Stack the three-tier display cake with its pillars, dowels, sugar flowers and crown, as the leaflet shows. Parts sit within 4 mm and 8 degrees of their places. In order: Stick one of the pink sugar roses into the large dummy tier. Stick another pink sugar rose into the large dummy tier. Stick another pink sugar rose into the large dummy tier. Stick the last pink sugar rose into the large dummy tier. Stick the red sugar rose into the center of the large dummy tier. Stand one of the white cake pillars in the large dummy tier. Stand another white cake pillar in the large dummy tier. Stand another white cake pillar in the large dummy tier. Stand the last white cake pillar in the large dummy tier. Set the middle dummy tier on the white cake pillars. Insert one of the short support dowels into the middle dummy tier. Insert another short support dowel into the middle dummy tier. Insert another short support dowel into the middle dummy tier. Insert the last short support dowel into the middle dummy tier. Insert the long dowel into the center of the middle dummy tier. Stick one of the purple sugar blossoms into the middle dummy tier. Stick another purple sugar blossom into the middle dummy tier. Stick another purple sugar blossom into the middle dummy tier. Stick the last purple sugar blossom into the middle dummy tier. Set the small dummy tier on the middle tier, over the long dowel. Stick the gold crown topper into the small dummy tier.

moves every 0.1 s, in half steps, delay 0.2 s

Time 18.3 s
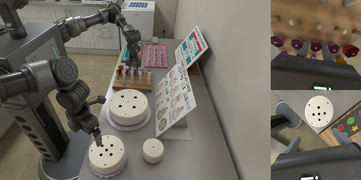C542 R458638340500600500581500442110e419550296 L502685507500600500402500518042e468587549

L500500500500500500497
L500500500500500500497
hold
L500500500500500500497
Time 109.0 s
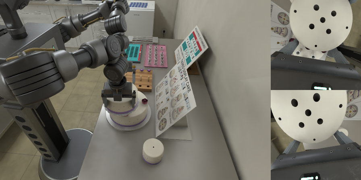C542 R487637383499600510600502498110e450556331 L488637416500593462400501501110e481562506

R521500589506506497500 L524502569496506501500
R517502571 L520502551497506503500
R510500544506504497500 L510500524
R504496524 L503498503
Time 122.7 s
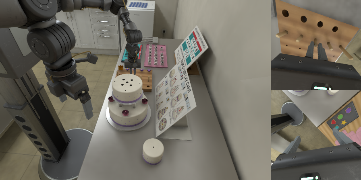C542 R458595338500600500581500442110e419510293 L500679492500600500400500506012e477569532

hold
hold
L500490500
L500472500
L500446500e497462517
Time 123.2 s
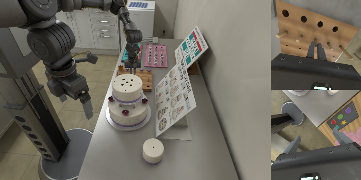C542 R458595338500600500581500442110e419510293 L500679492500600500400500506011e477568532

L500422500e499444516
L499404493e497436517
L499390484e500428511
L499388470e501432499
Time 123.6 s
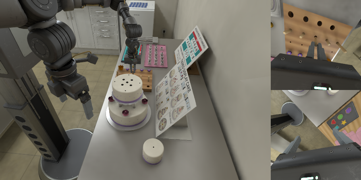C542 R458595338500600500581500442110e419510293 L500666492500600500400500506011e477559535

L499386456e506428486
L497394441e511432469
L496400431
L498408421
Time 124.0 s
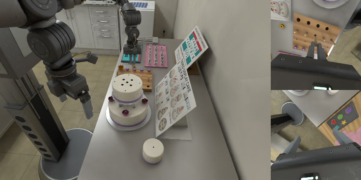C542 R458595338500600500581500442110e418510294 L500645485501600500400501506011e478547534

L496416414
L496424405
L495430398e517444412
L495440395e512436404
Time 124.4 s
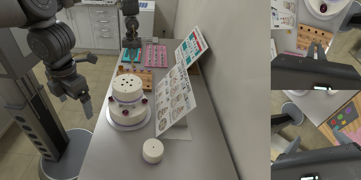C542 R458595338500600500581500442110e418510294 L499627467500600500400500506011e481537522

L496446391e509444401
L496452388e506460401
L496458385e505472400
L495464384e501480395
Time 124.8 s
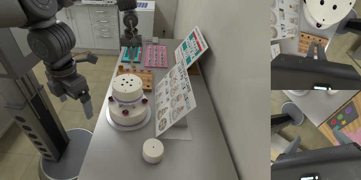C542 R458595338500600500581500442110e418510294 L499618450500600501400500506011e483527504

L495472381e498488393
L494484383e494496394
L495496387e491502394
L495510407e491512411
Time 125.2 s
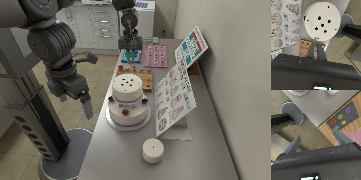C542 R458595338500600500581500442110e418510294 L498612428500600501400500506011e483524483

L496522436497500500500e496522439
L499526467e500522469
L501516490
hold
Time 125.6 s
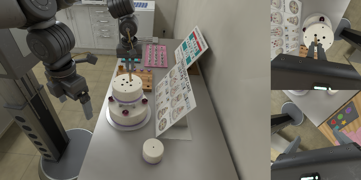C542 R457596338500600500581500442110e418510294 L498616413500600500400500506011e482527470

hold
hold
hold
hold
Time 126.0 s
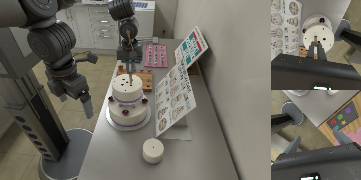C542 R458595338500600500581500442110e418510294 L498616414500600499400500506011e482527470

L500512500
L501522501
L500530500
L500532500
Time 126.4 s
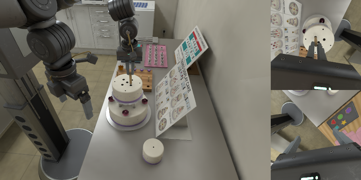C542 R458595338500600500581500442110e418510293 L498618413500600499400500506011e483529470

L500546500
L500560500
L500566500
L500560500
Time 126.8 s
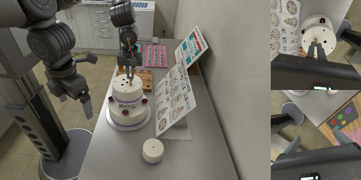C542 R457595338500600500581500442110e418510293 L498626413500600500400500506011e484534469

L499538501
hold
hold
L500498500
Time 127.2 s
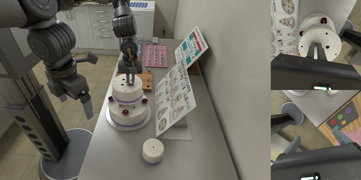C542 R458595338500600500581500442110e418510293 L498635413500600500400500506011e485540468

hold
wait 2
L500500500500500500513
hold
hold
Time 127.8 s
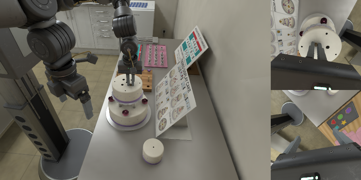C542 R458595338500600500581500442110e418510294 L498634413500600499400500506011e485540468

hold
L499488501
L499470501
L501456510e496462510
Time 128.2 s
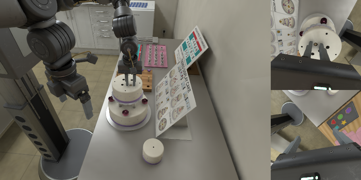C542 R458595338500600500581500442110e418510294 L498634413500600499400500506024e485540468

L506458528
L514470557
L519488588
L526506609
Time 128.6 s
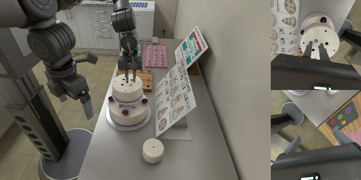C542 R457595338500600500581500442110e418510293 L498627416500600499400500506024e485534473

L526520618
L526530618
L525534613e501516592
L526540612e497516588
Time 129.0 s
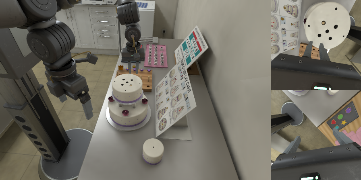C542 R458595338500600500581500442110e418510293 L503629436500600499400500506024e487535492

L525544608
L525552608
L523558606
L522562602
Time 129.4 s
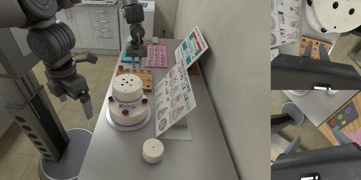C542 R457595338500600500581500442110e418510293 L507636456500600499400500506024e486539509

L524568598501500499500e488536559
L521576592e490544547
L521582584e490560549
L517590574e488574540
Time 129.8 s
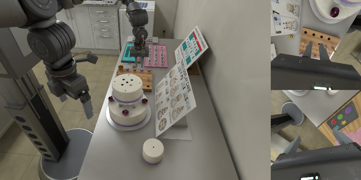C542 R458595338500600500581500442110e418510293 L511648476500600500400500506024e483547520

L512596561
L510590541
L506574523
L501550507
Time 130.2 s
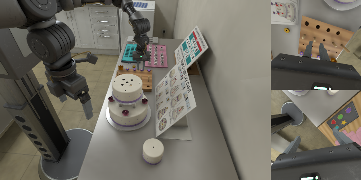C542 R458595338500600500581500442110e418510294 L514666489500600500400500506024e482560525

L500524500
hold
hold
L499500501
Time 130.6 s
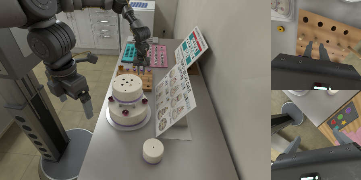C542 R458595338500600500581500442110e418510294 L515674491500600500400500506024e482565524

L499502501
L499510501
L497518500
L499524499
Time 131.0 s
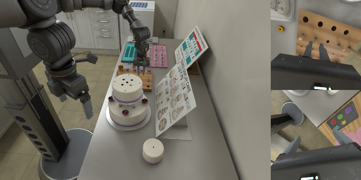C542 R458595338500600500581500442110e418510294 L515674491500600500400500506024e482565524

L500524500
L500516500
L499508501
hold
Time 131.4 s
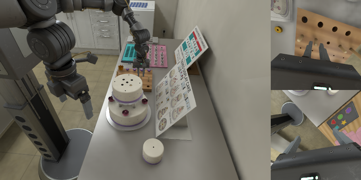C542 R458595338500600500581500442110e418510294 L514679491500600500400500506024e482568523

hold
L500500500500500500497
hold
L500500500500500500497
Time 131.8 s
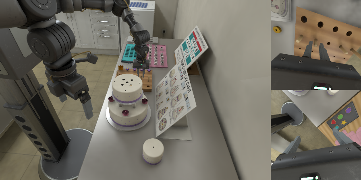C542 R458595338500600500581500442110e418510294 L514679491500600500400500506021e482568523

hold
L500498500500500500497
hold
L500498500500500500497
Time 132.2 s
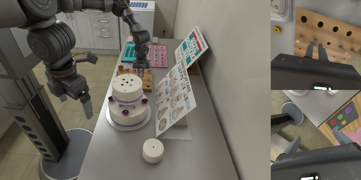C542 R458595338500600500581500442110e418510294 L514679491500600500400500506015e482568523

L500500500
L500500500500500500497
hold
hold
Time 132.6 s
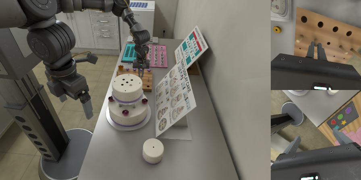C542 R458595338500600500581500442110e418510294 L514679491500600500400500506011e482568523

hold
L500490500
L500470500
L500444500
L499422499e497440517
L497402491
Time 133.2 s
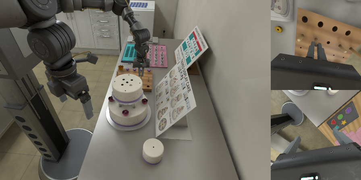C542 R458595338500600500581500442110e418510294 L514674491500600500400500506011e481565525

L493388482
L487386470
L485386459
L479392445e502430482
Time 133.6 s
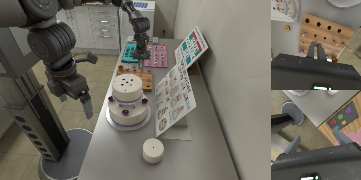C542 R458596338500600500581501442110e419510293 L513655488501600500400501506011e481552528

L473400433
L469408423
L468416414
L465426408
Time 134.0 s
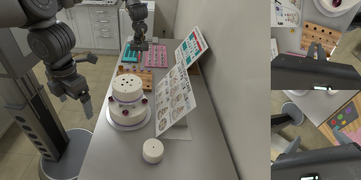C542 R458595338500600500581500442110e418510294 L508634474501600500400501506011e481540524

L464434404
L462440399e509456424
L461444395e506454415
L460452394e501446407
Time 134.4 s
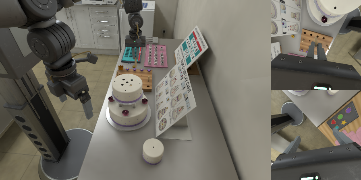C542 R458595338500600500581500442110e418510294 L503623459500600500400500506011e483532512

L458460392e496452402
L458466389
L458472387
L458482389
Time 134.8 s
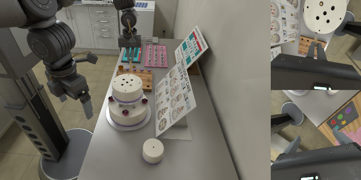C542 R458596338500600500581500442110e418510294 L496615439500600500400500506011e483523494

L460496394
L465510411
L476524439
L487526467e499514467
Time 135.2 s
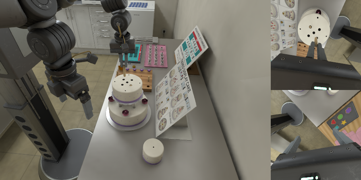C542 R458595338500600500581500442110e418510294 L488613419500600500400500506011e482523476

hold
hold
hold
L500500500
